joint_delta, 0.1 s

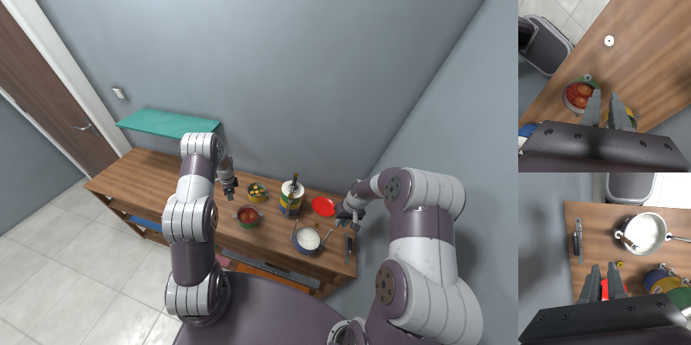R joints 0 30 25 91 1 35 -15, 473 -190 181, 0 1 -100, -24 97 1, 16. L joints 18 37 21 89 -1 34 -75, 467 326 162, -1 1 -100, 84 55 0, 19. Torso joints 784. Base. Camera 21 26 862, 66 22 -72, 31 -95 0

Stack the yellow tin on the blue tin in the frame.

R497502502499497491505500 L455578485422509511389500 B500500500
